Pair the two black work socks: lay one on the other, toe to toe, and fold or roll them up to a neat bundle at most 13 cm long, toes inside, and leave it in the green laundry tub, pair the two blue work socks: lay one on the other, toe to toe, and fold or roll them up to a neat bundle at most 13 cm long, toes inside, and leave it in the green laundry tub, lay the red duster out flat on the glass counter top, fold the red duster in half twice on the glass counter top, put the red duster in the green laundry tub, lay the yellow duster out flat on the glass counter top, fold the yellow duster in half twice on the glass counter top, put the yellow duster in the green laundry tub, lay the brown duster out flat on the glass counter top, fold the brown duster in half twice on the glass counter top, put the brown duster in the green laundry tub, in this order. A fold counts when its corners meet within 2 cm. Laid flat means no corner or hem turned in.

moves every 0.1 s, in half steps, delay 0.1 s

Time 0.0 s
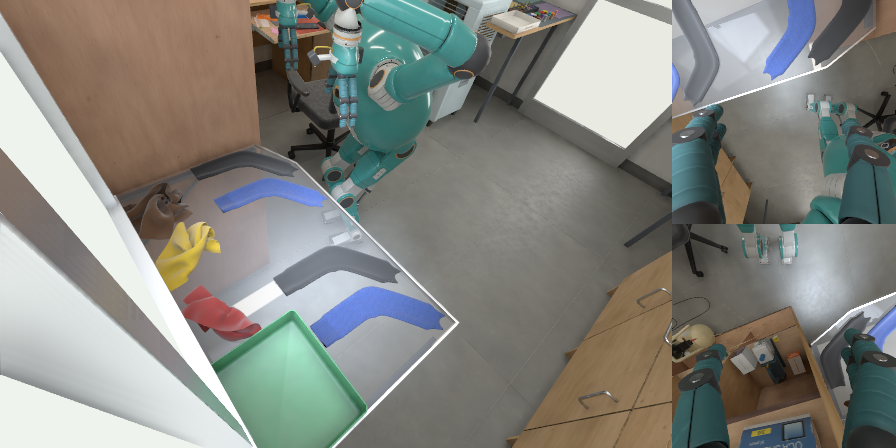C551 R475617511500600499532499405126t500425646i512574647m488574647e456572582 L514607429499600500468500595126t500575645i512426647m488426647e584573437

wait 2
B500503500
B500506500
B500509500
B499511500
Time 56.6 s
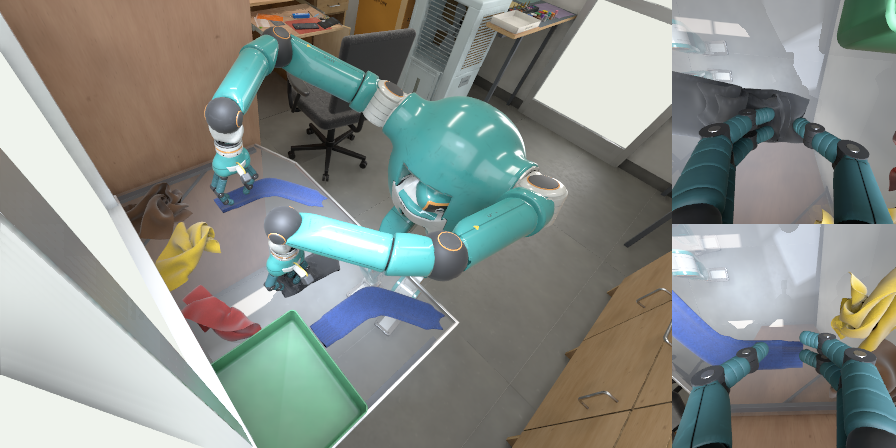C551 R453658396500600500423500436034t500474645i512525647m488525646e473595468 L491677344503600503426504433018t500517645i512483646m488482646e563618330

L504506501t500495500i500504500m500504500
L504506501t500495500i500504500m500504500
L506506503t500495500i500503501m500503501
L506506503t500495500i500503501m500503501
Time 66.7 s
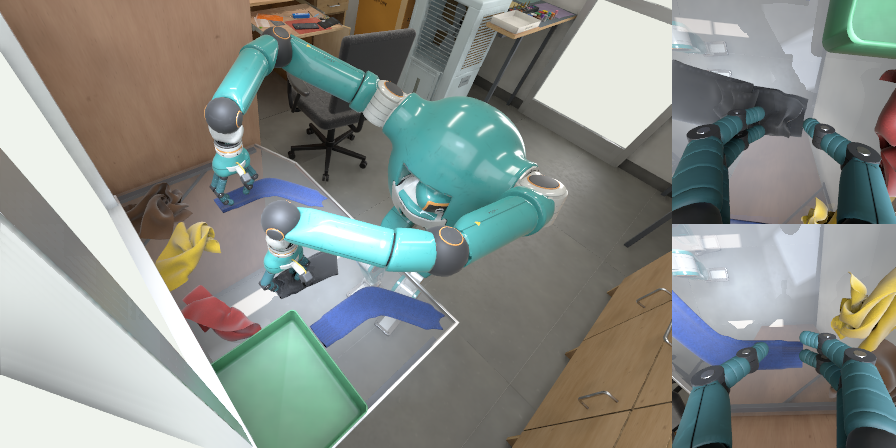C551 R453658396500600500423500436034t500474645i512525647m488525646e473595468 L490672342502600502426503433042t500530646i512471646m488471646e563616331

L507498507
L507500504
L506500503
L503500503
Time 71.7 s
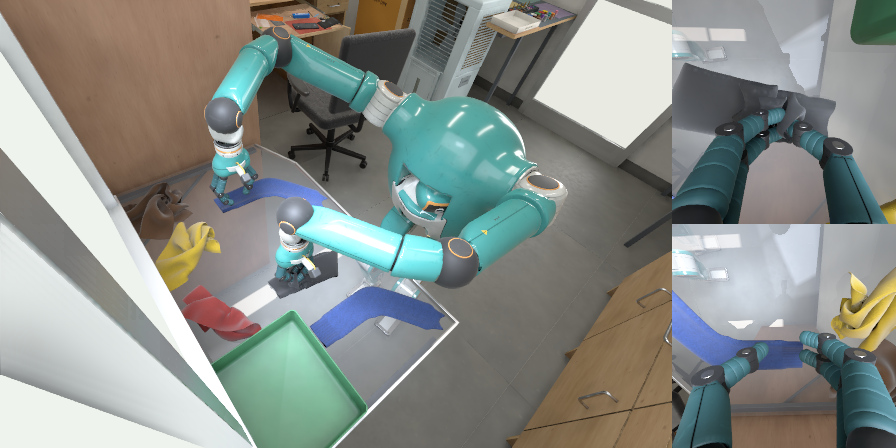C551 R453658396500600500423500436034t500474645i512525647m488525646e473595468 L495675347501600500421501439000t500507646i512494646m488494647e566617326

L509470508
L510472510
L506482506
L503492500
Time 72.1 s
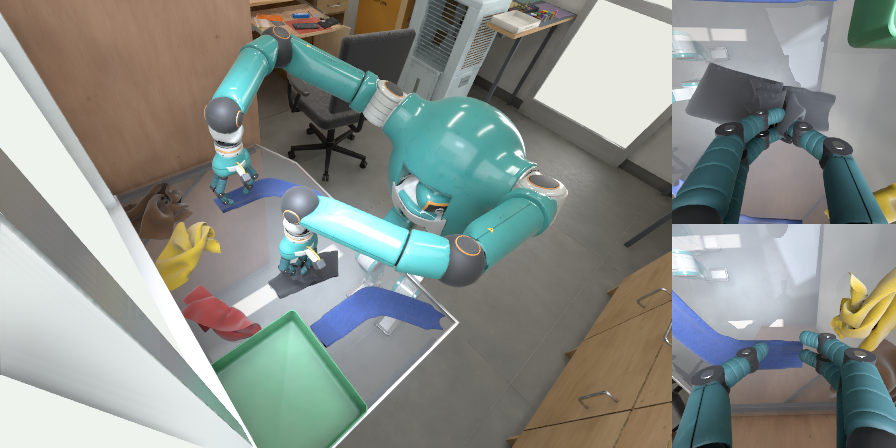C551 R453658396500600500423500436034t500474645i512525647m488525646e473595468 L497669349500600500421500439000t500507646i512494646m488494647e567613325

hold
L500500500
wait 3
L499502501
hold
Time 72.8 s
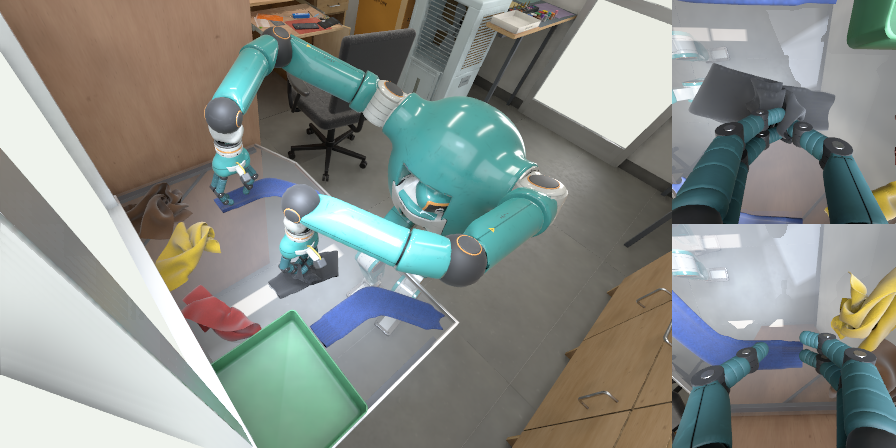C551 R453658396500600500423500436034t500474645i512525647m488525646e473595468 L497669349500600500421501439000t500507646i512494646m488494647e568613325

hold
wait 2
L509486506499504501500
L516472510499506501500
L523466514497504506500
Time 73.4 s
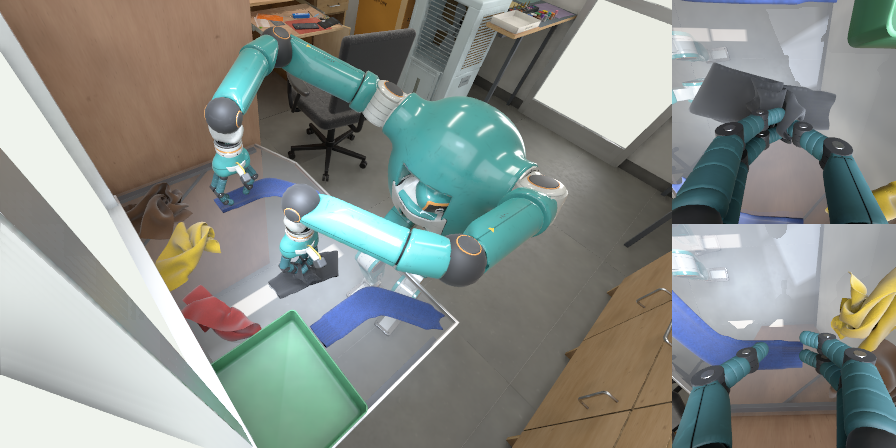C551 R453658396500600500423500436034t500474645i512525647m488525646e473595468 L497668349500600500420500440000t500507646i512494646m488494647e568612325

L527470518494502509500
L530474518492502511500
L531480520490500513500
L535488524489500517500
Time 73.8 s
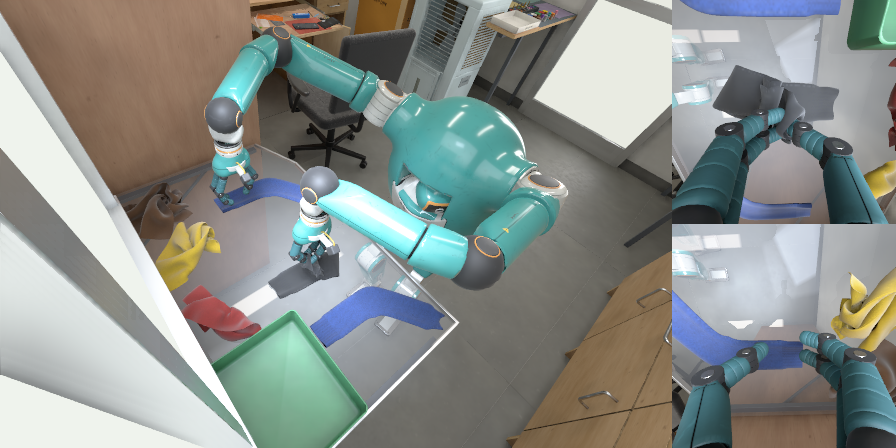C551 R453658396500600500423500436034t500474645i512525647m488525646e473595468 L502661353494600496419493442000t500507646i512494646m488494647e572608321

L534494523489500517500
L523498514493500510500
hold
hold
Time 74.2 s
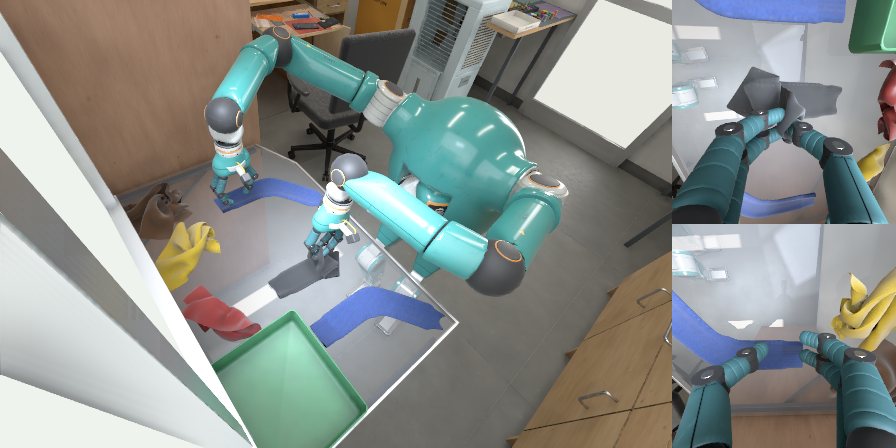C551 R453658396500600500423500436034t500474645i512525647m488525646e473595468 L509659357483598488421479443000t500507646i512494646m488494647e577605317

hold
hold
hold
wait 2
L514506508494500509500
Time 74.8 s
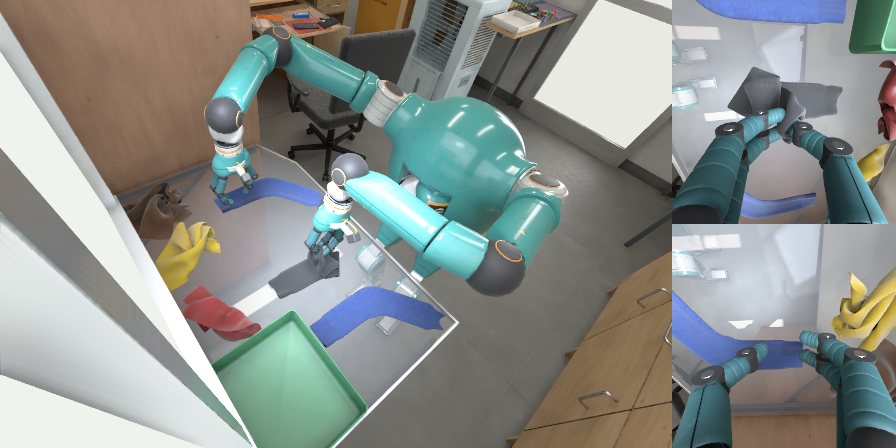C551 R453658396500600500423500436034t500474645i512525647m488525646e473595468 L509660357483598488421480443000t500507646i512494646m488494647e577605317

L530512518489500517500
L535518521486500520500
L533522521487500518500
L527528518489500517500
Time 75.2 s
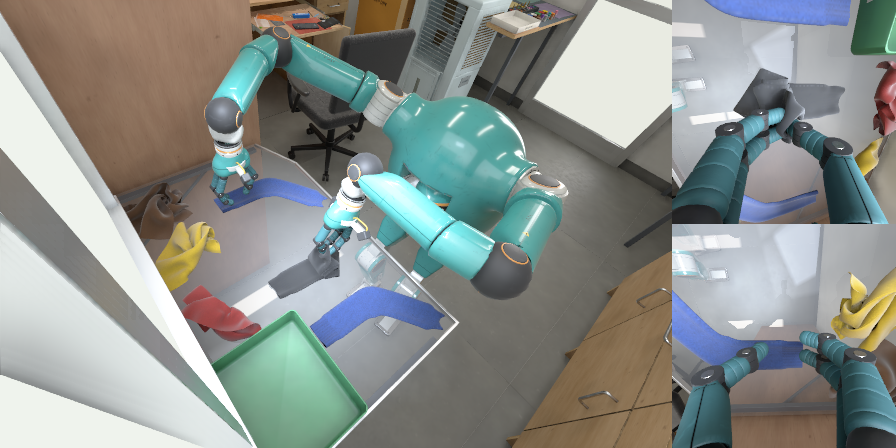C551 R453658396500600500423500436034t500474645i512525647m488525646e473595468 L513662360474595481423468445000t500507646i512494646m488494647e579604315

L523532514489500514500
L517532511489500514500
L513530507490500513500e492508506
L507518504494500509500e494500506
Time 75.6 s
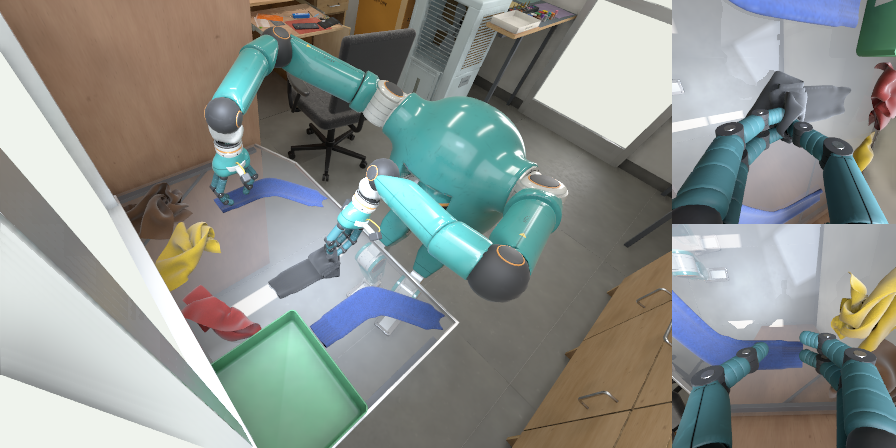C551 R453658396500600500423500436034t500474645i512525647m488525646e473595468 L518668363463589473428454448000t500507646i512494646m488494647e578606315

hold
hold
hold
hold
hold
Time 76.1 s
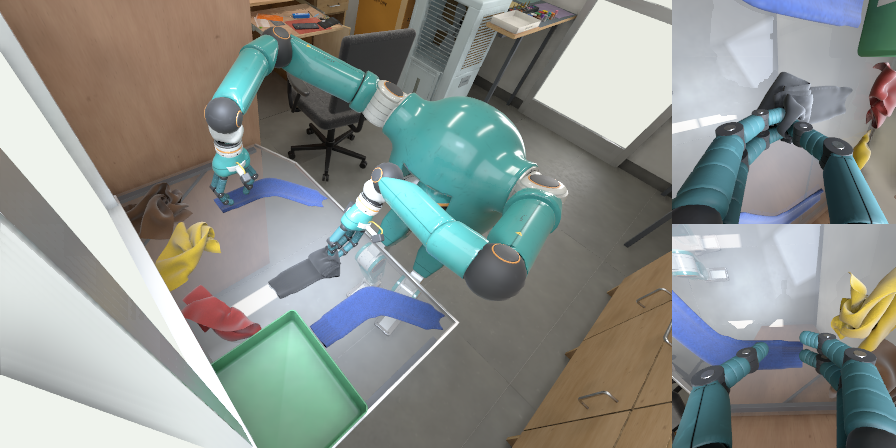C551 R453658396500600500423500436034t500474645i512525647m488525646e473595468 L519670363459587471430450449000t500507646i512494646m488494647e578606316

hold
L500500497
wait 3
L501506501
L501512501
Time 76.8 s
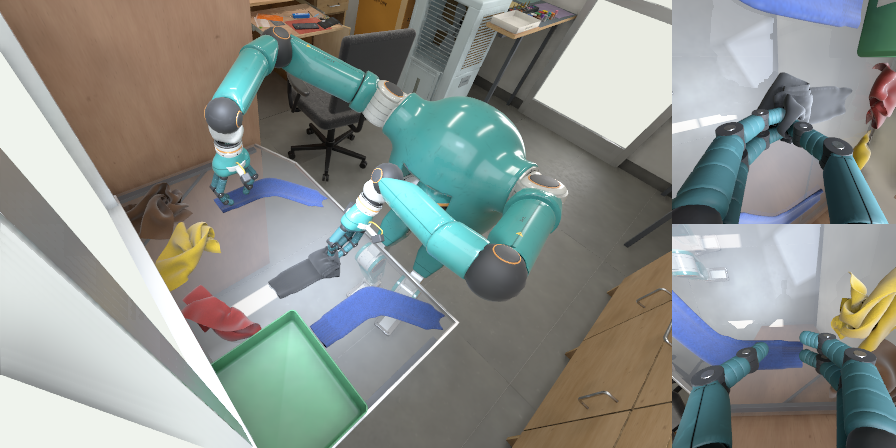C551 R453658396500600500423500436034t500474645i512525647m488525646e473595468 L519670363459587471430450449000t500507646i512494646m488494647e578606316

hold
hold
hold
L501502501t500477487i500514493m500516492
L504502501t500493494i500501497m500502496
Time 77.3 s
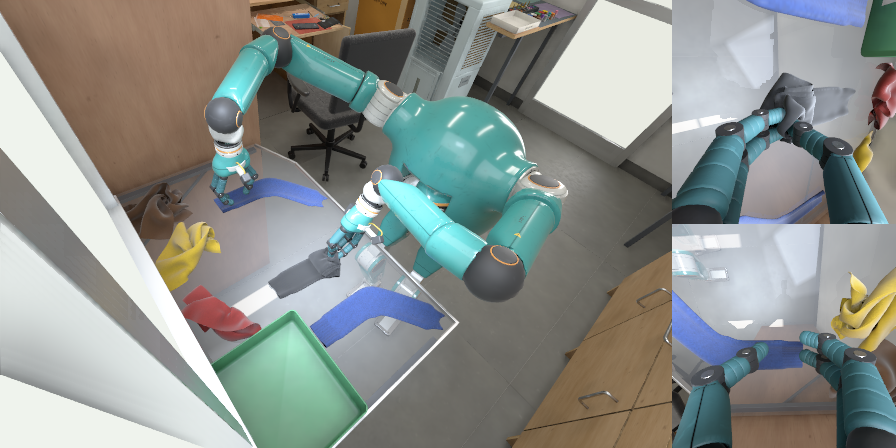C551 R453658396500600500423500436034t500474645i512525647m488525646e473595468 L519672363459587471430450449000t500507646i512494646m488494647e578607316

L506502503t500512498i500486500m500486499
L506500503t500518499i500482501m500482500
L506500506t500520501i500482502m500480501
L506500506t500511501i500491501m500490501
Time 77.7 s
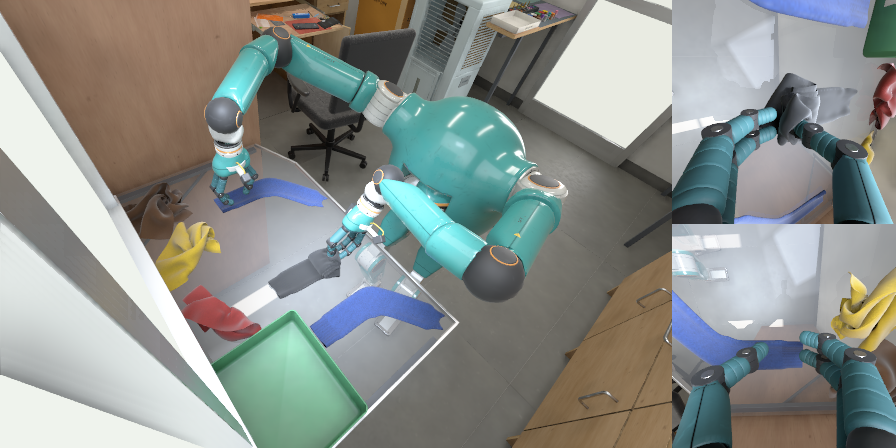C551 R453658396500600500423500436034t500474645i512525647m488525646e473595468 L520672364459587471430450449022t500520645i512481646m488481646e578607316

L504500504t500503500
L506500503
L507502504m500501500
L507502504
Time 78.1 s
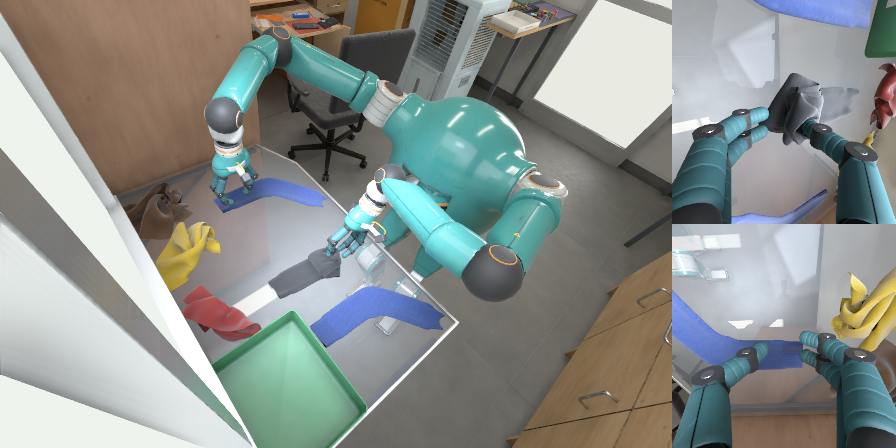C551 R453658396500600500423500436034t500474645i512525647m488525646e473595468 L521672365459587471430450450035t500527645i512475647m488474647e577607316

L504502504
L504500504
hold
hold
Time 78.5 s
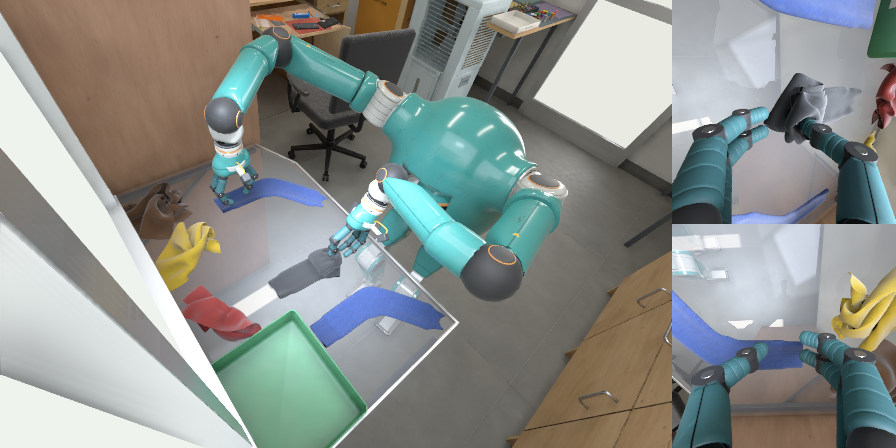C551 R453658396500600500423500436034t500474645i512525647m488525646e473595468 L522672366459587471430450449034t500527645i512475647m488475647e577607316

hold
L499494499
L496486496
L494480494
L494480494
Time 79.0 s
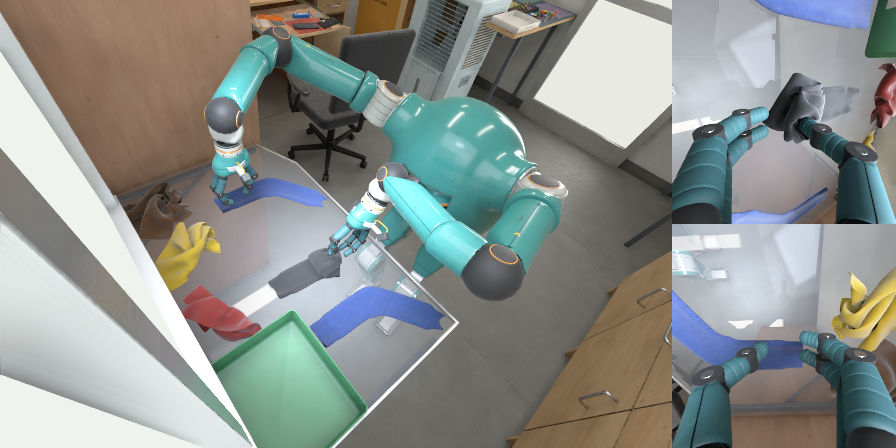C551 R453658396500600500423500436034t500474645i512525647m488525646e473595468 L522671365459587471430450450034t500527645i512475647m488475647e577606316

L494476494503498494500
L491472494507498490500
L489468492510500487500
L489468492510502487500
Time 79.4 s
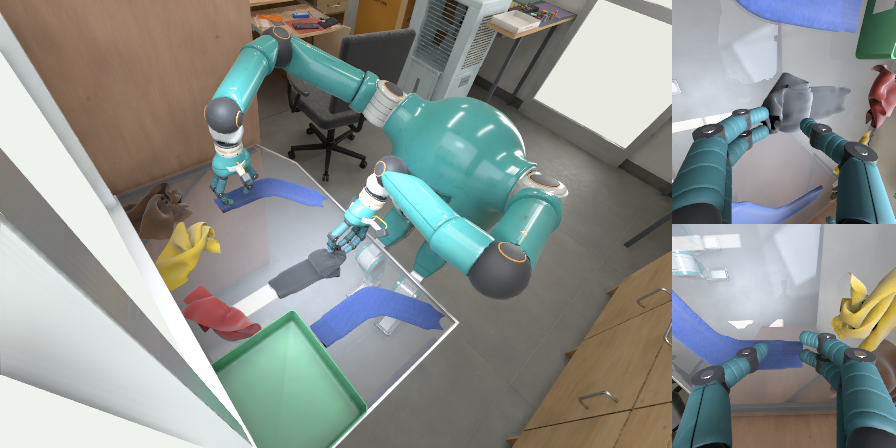C551 R453658396500600500423500436034t500474645i512525647m488525646e473595468 L520666364463589473428454448034t500526645i512475647m488475647e579604315

L493478496506500491500
hold
L500500500500500500500
hold
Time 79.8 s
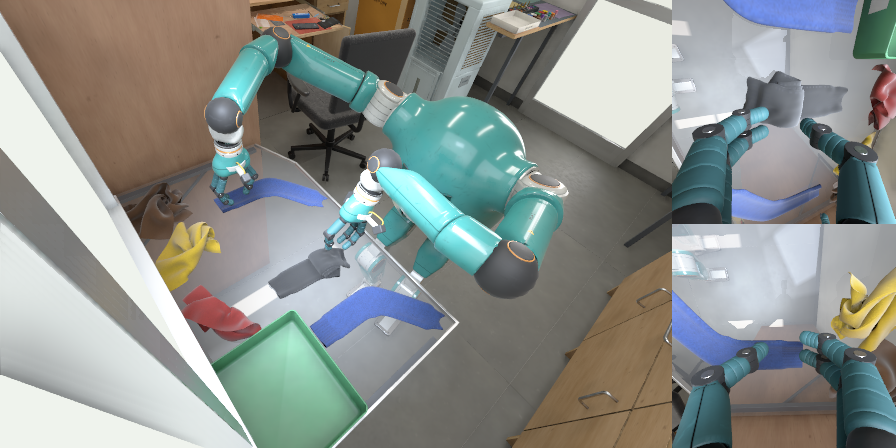C551 R453658396500600500423500436034t500474645i512525647m488525646e473595468 L519661363469592477425461446034t500526645i512475647m488475647e580602315

hold
hold
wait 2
L483494489506500494500
L467488479508498489500
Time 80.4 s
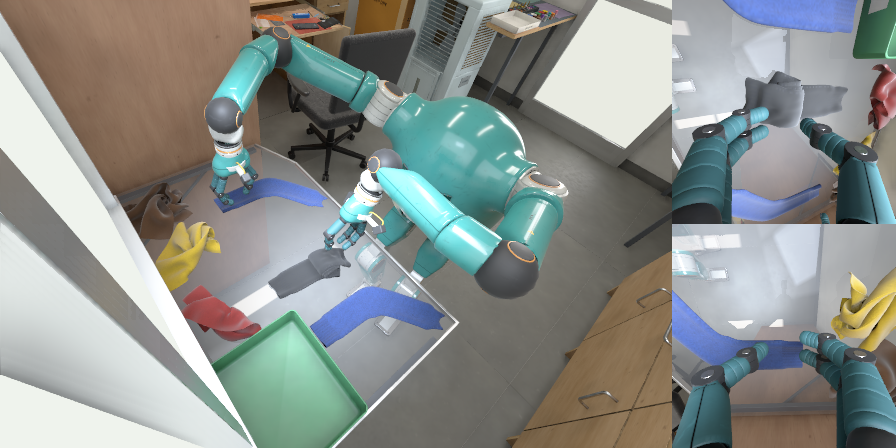C551 R453658396500600500423500436034t500474645i512525647m488525646e473595468 L519661363468592477426461446034t500526645i512475647m488475647e580602315

L462486476510498487500
L462486479510500487500
L462490476511500486500
L462496476511498486500
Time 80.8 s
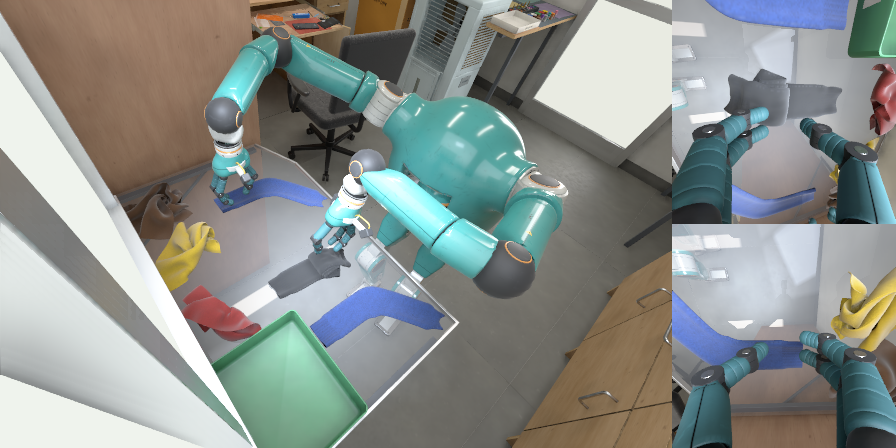C551 R453658396500600500423500436034t500474645i512525647m488525646e473595468 L511658358478596485423473443034t500526645i512475647m488475647e578603316

L462504476510498487500
L462510476508498489500
L463516475508500489500
L463520475507500487500
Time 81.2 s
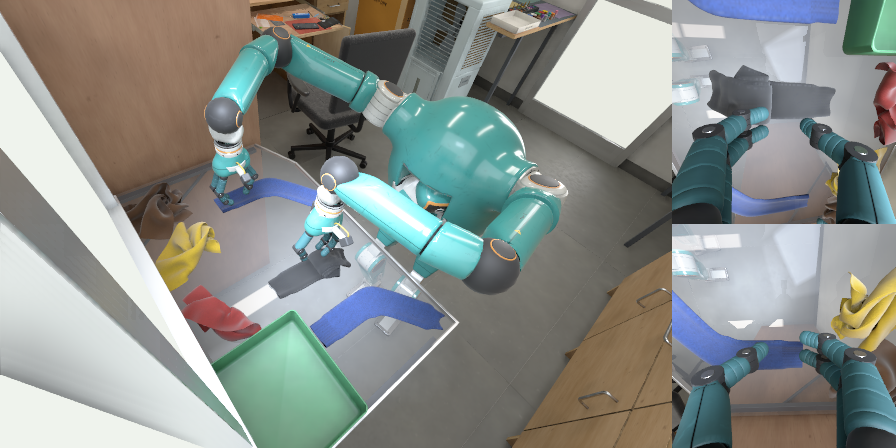C551 R453658396500600500423500436034t500474645i512525647m488525646e473595468 L503660353488599492421486440034t500526645i512475647m488475647e574607319

L462524476508498486500
L459524476510498487500
L460524475508498489500
L465520476507500490500
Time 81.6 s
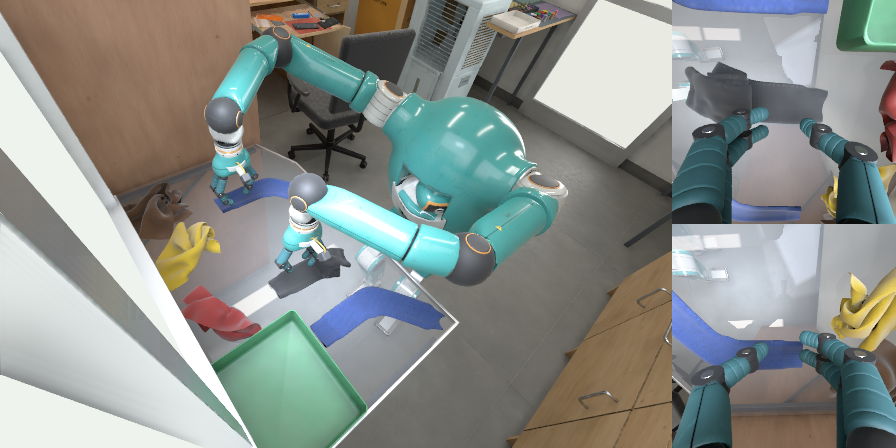C551 R453658396500600500423500436034t500474645i512525647m488525646e473595468 L495665348499600499421499439034t500526645i512475647m488475647e566611327

L477512486506500494500
L493504496
hold
hold
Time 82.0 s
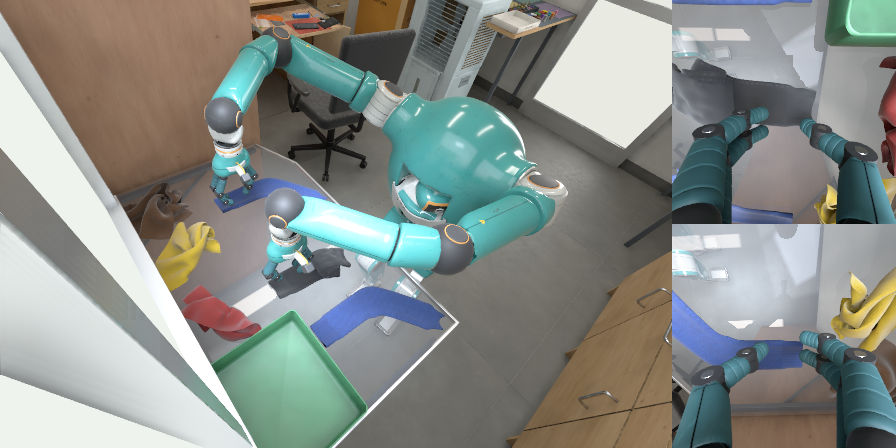C551 R453658396500600500423500436034t500474645i512525647m488525646e473595468 L491667345503600503421504439034t500526645i512475647m488475647e564613330

L499518499499498501500
L497534497
L497542497497498503500
L497538497497498503500
